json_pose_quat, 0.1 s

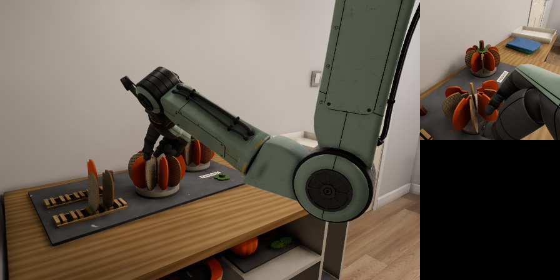R 572 58 162, 54 19 -82, 29 -96 -4, 5, tips 20 39 149, 21 73 150, 8 53 89, -13 49 80. Base. Camera -109 386 386, 77 -59 -24, -60 -80 2
{"arm": {"position": [0.572, 0.058, 0.162], "rotation": [0.061, -0.944, -0.132, -0.296], "gripper": 0.005, "thumb": [0.020, 0.039, 0.149], "index": [0.021, 0.073, 0.150], "middle": [0.008, 0.053, 0.089], "ring": [-0.013, 0.049, 0.080]}, "base": [0.000, 0.000, 0.000]}

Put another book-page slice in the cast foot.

{"arm": {"position": [0.563, 0.098, 0.158], "rotation": [0.037, -0.950, -0.058, -0.304]}}
